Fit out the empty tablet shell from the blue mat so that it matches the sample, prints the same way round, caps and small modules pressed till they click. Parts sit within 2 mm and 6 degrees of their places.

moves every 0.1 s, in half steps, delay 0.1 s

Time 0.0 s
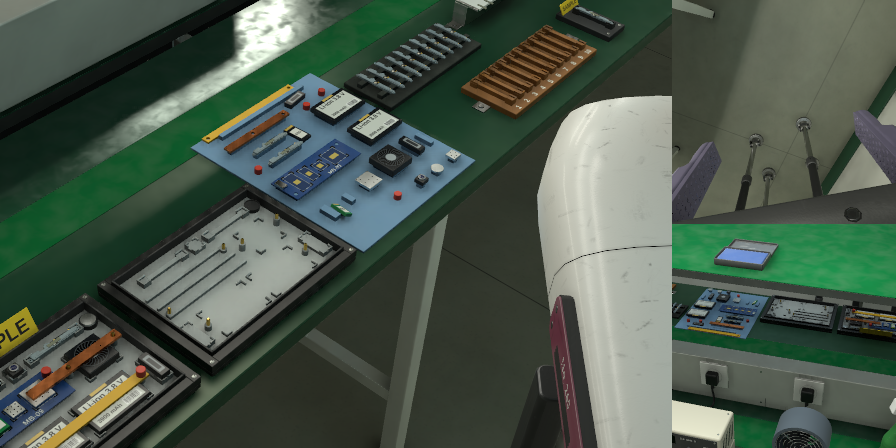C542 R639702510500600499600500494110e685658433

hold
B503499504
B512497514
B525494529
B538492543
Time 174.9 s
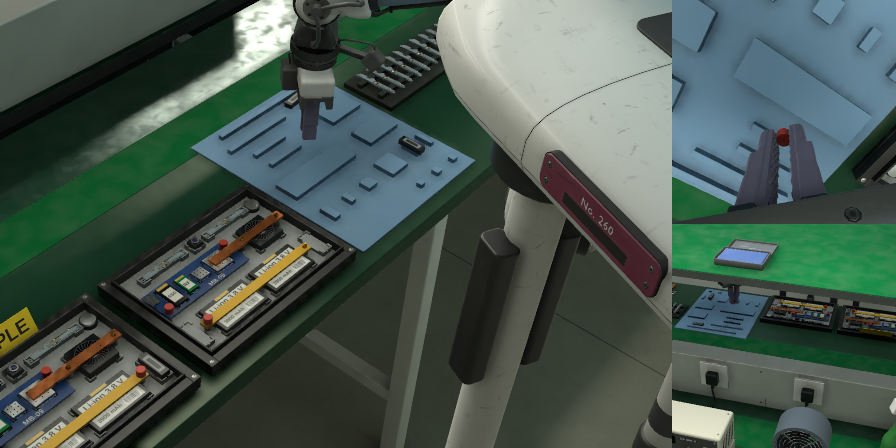C542 R508746569500600500521500402011e596666558

R501506384500450500500
R502508382500452500500
R499510384498452500500
R500510388498452500500
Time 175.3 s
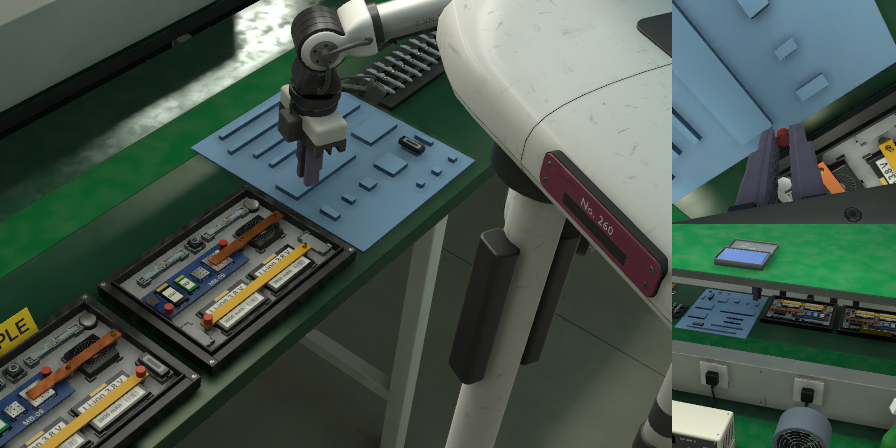C542 R508747544499600500555501416011e595664558

R501510394498454500500e472508507
R500510410500462500500e468510508
R500510431500472500500
R500506461500484500500
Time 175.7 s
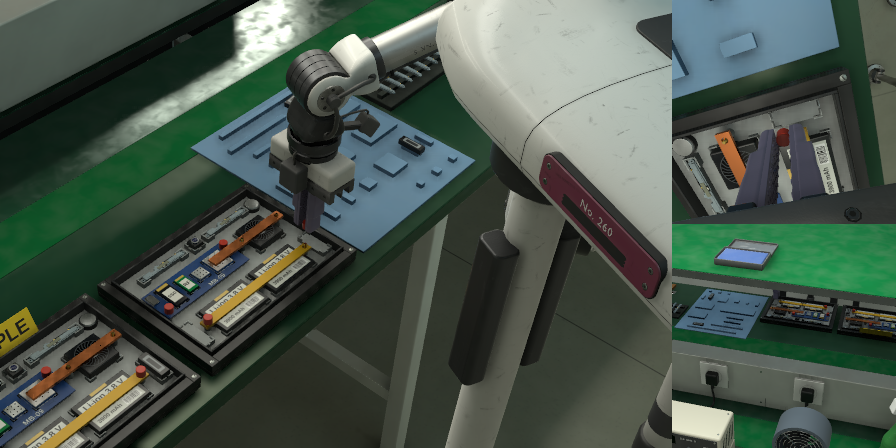C542 R508749525499600500576501435011e589666560

hold
hold
hold
R500502502
R498504500
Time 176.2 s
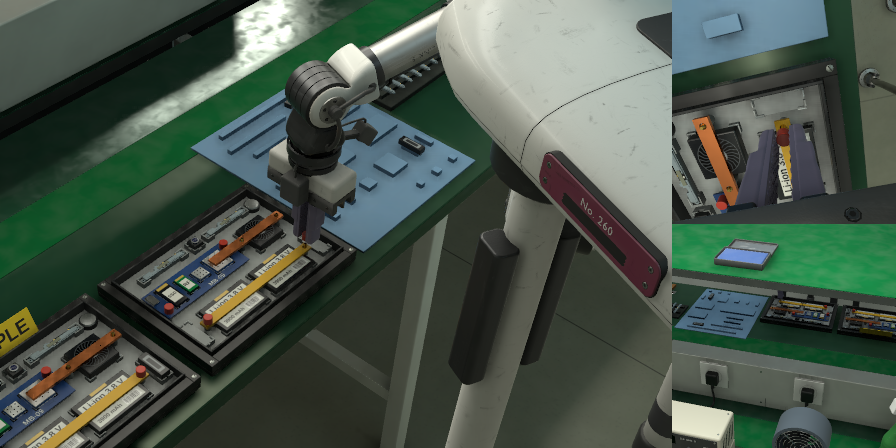C542 R508749523499600500577501437011e588666560

R498508500
R500512500
R500512502
R500510500
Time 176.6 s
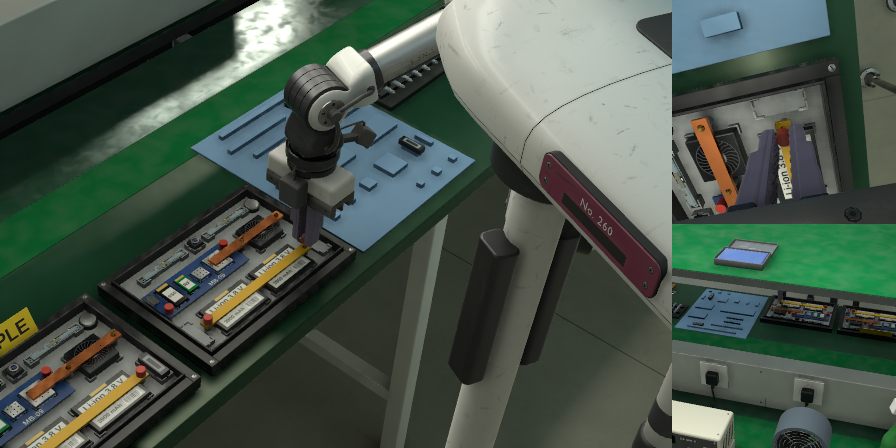C542 R508751523499600500577500437011e587667560

R500510500
R500512500
R500512500
R500516500
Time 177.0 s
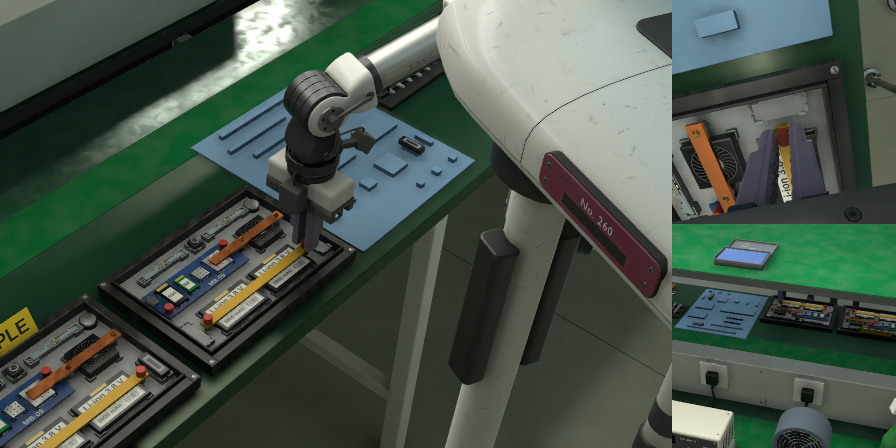C542 R508753523499600500577501437011e587668560

R500524502
R500528502
R500528502
R500526502
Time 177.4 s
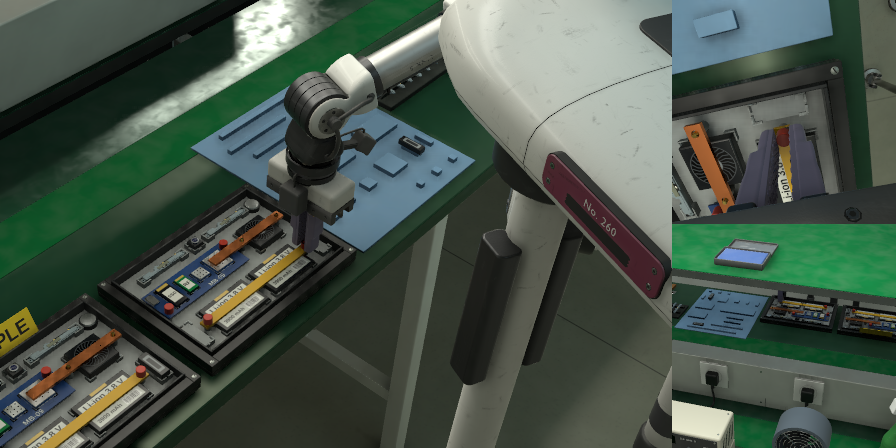C542 R508753523499600501577501437012e587668560

R500512502
R500498502
R500496502
hold
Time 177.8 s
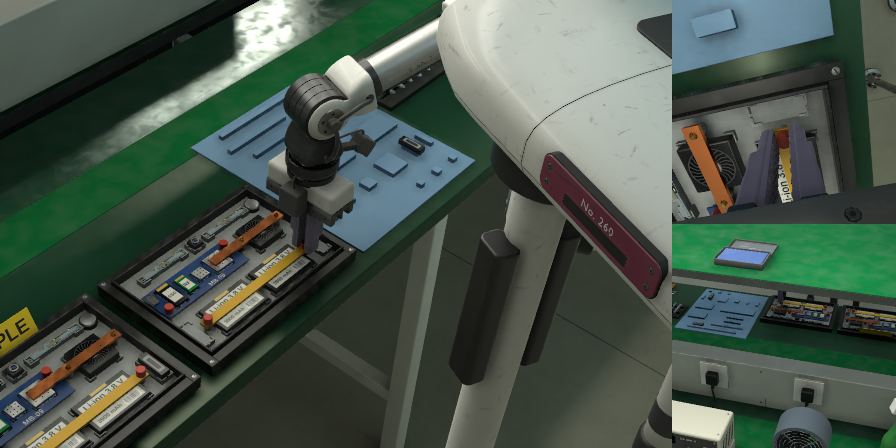C542 R508754523500600500577500437011e587668560

hold
R500500500500500500500
hold
hold
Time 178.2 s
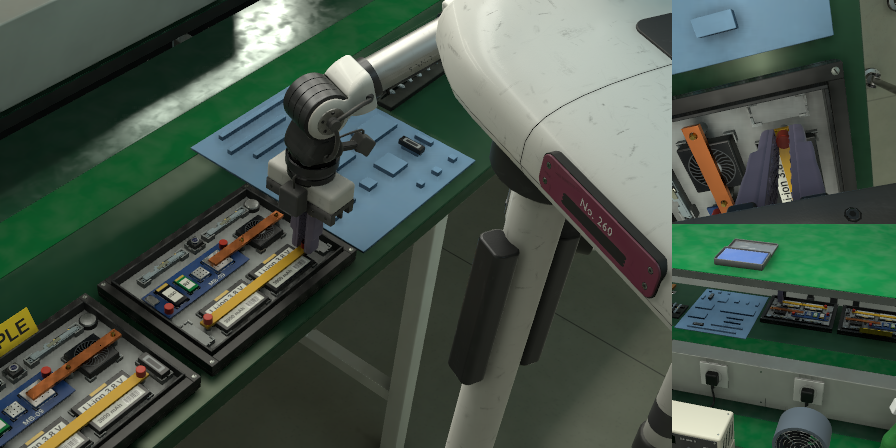C542 R508754523500600500577500437011e587668560

hold
R500500500500500500510
R500500500500500500508
hold
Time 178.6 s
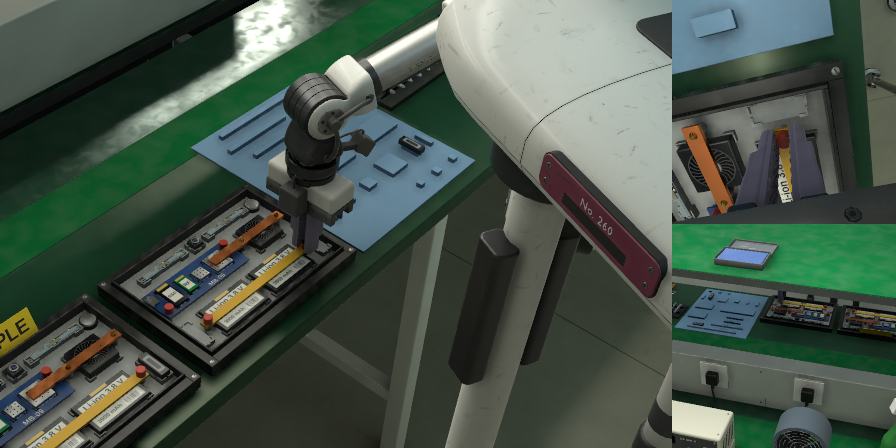C542 R508754523500600500578500437011e587668560

hold
hold
hold
R500494500
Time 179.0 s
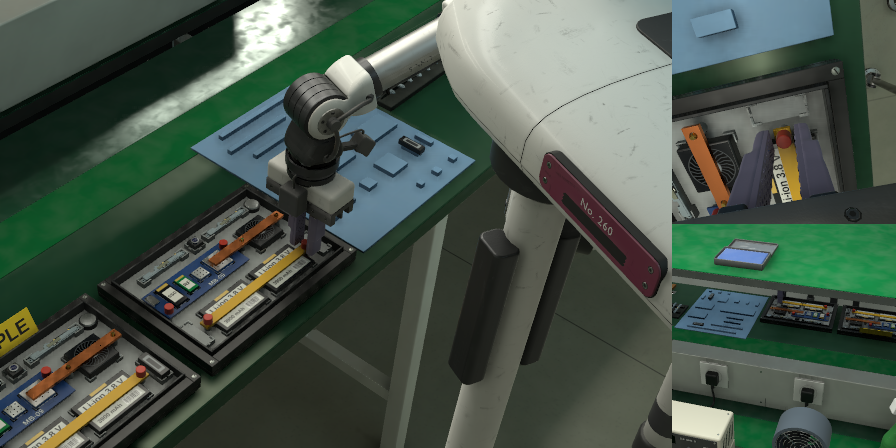C542 R508754523500600500577500437019e587668560

R500478500
R506466509
R522464533
R539470559
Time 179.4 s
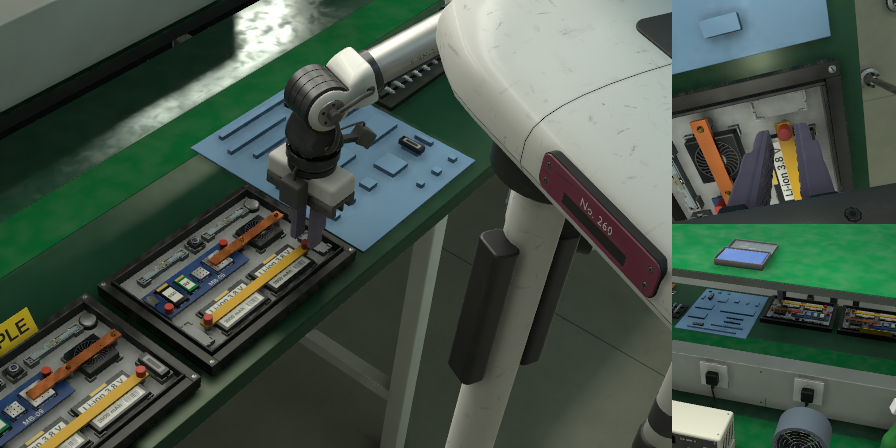C542 R509749525500600500578500437019e591665559

R553482580
R561492592
R562498596
R562502596
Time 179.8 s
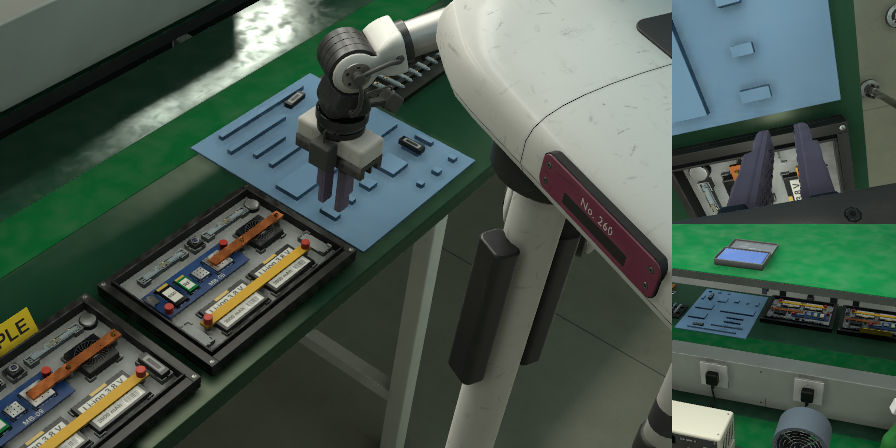C542 R520745542499600500577500437019e610663553

R564506597
R564508597
R564510597
R562510596
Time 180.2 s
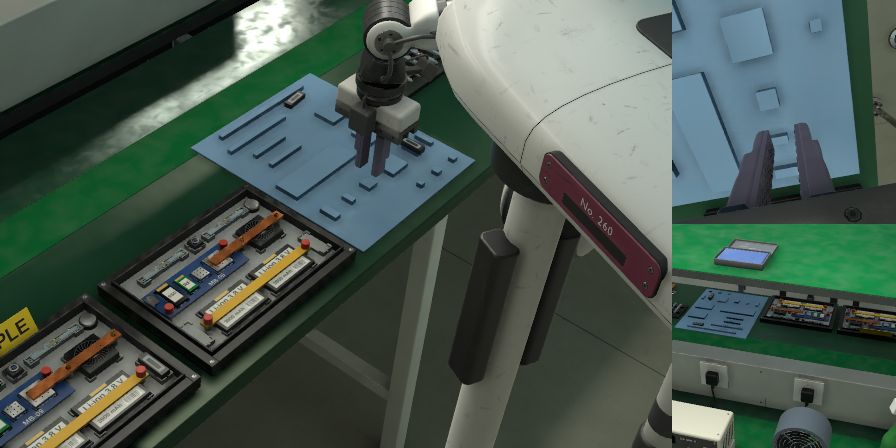C542 R533747563499600499577500437019e621665547

R559510592
R554510584
R545510568
R533508550
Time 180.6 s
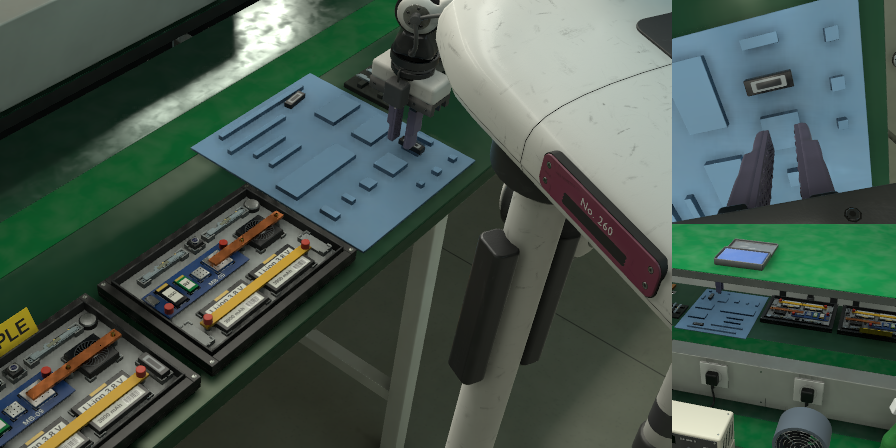C542 R545749581499600499577500437019e626667544

R516504524502500498500
R505502507
hold
hold
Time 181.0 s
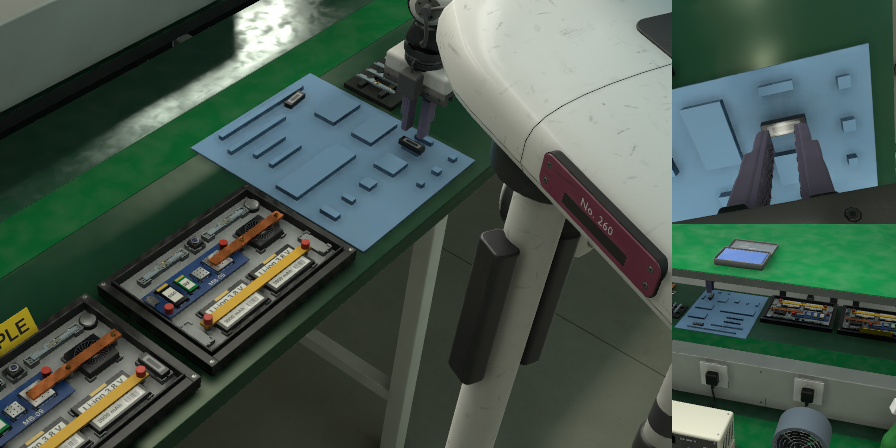C542 R548750586500600500578500437019e626668544

R498506500500500500532
R498512500
R500514500
R500512500
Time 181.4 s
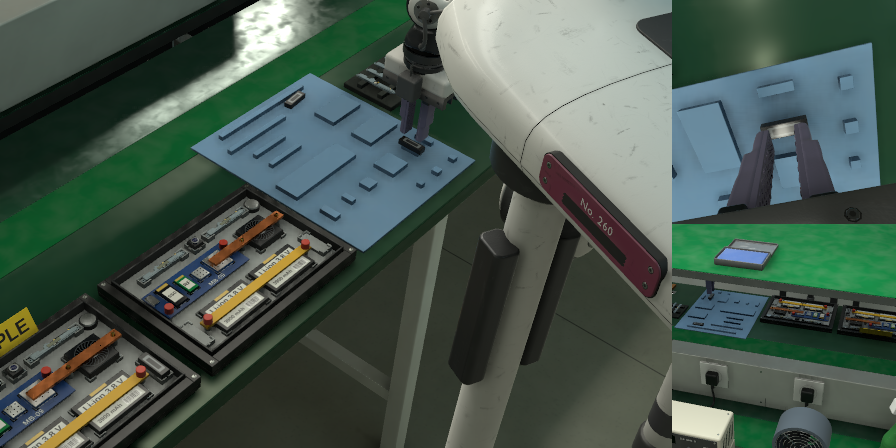C542 R548752586500600500578500437031e626669544

R500512500
R500512500
R500510500
R500508500
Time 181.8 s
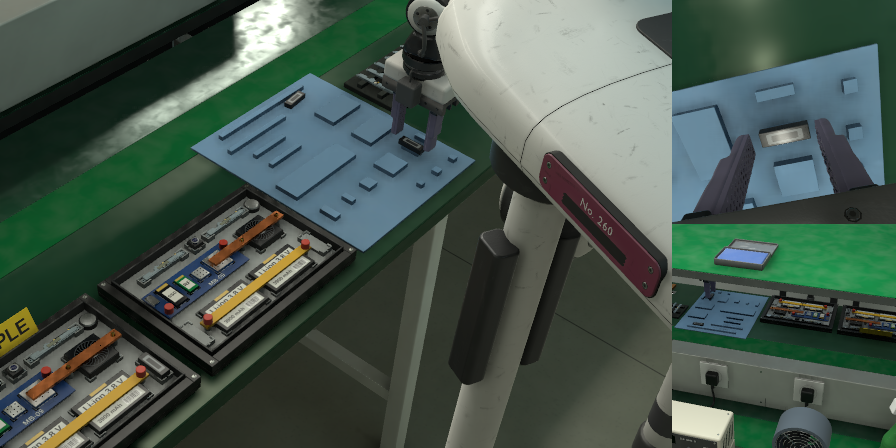C542 R548754586500600500578500437051e626670545

R500510500
R500512500
R500510500
hold
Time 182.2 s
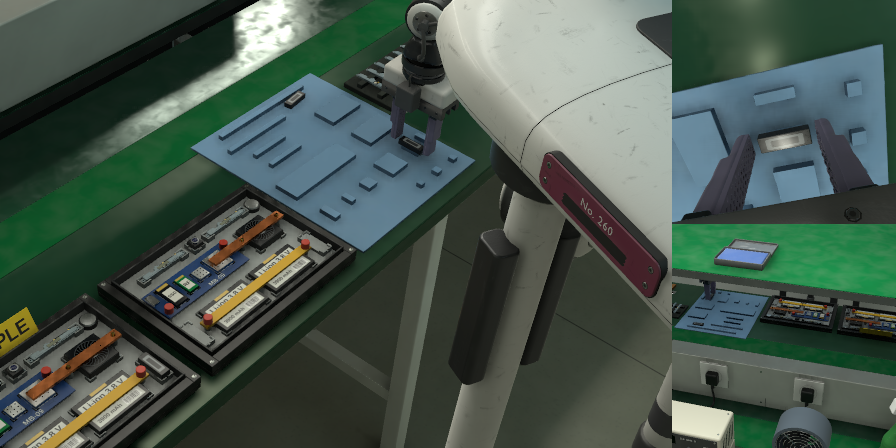C542 R548756586500600500578500437051e625671545

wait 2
R500500500500500500460
R500500500500500500460
R500500500500500500460
hold
R500500500500500500460
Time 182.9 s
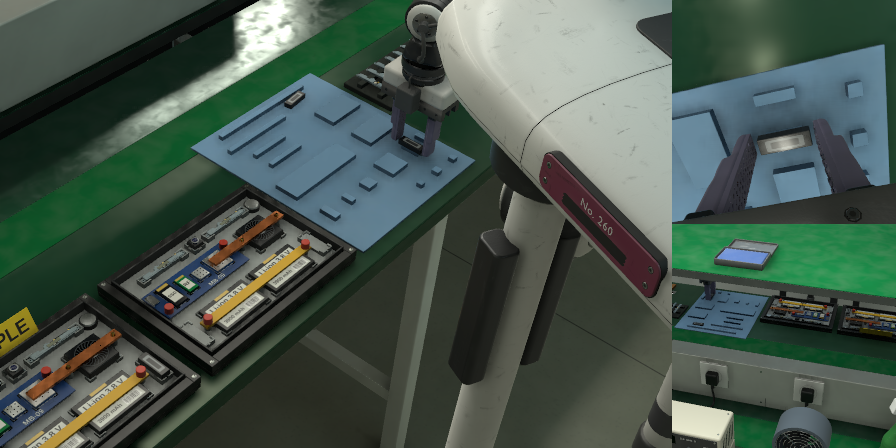C542 R548757586500600500578500437041e625671545

R500500500500500500490
R500490500500500500490
R500474500500500500490
R490462488
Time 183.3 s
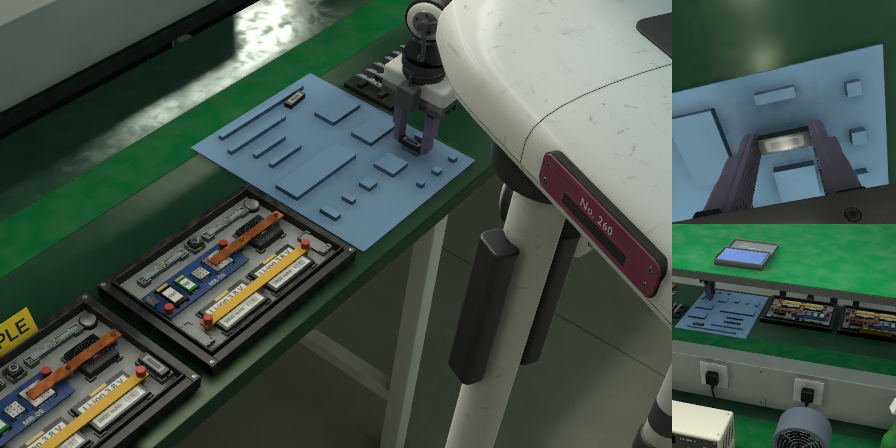C542 R548754586500600500578500437041e626670545

R477460465
R461468443
R446478426
R438488416
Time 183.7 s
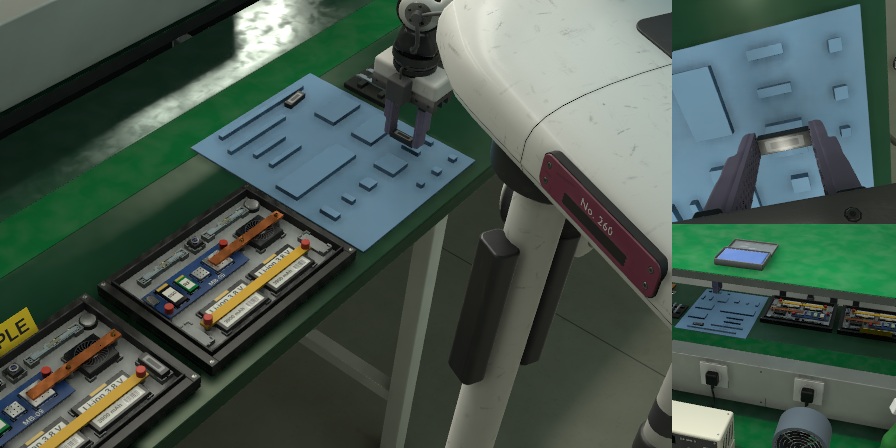C542 R541747575500600500578500437041e623665545

R436492412e467496520
R436496412
R438498412
R438500414
